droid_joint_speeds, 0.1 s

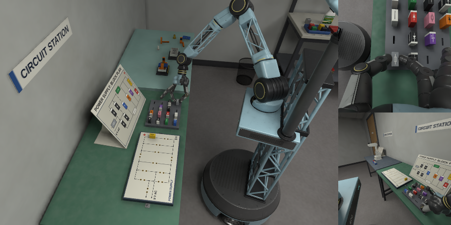R joints 55 53 44 114 -5 40 -28, 592 -53 42, -8 56 -83, 98 21 5, 11, tips 0 -17 175, 30 114 165, 0 17 177, -30 116 164. Torso joints 516. Camera 243 1141 1127, 23 -68 -70, -94 -35 2

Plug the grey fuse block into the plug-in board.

[0.01, -0.31, 0.21, 0.15, 0.18, 0.07, 0.13, 1.00, 0.000, 0.000, 0.000, 0.000, -0.025, 0.009, 0.000, 0.000, 0.000, 0.000, -0.025, 0.007, -0.001]
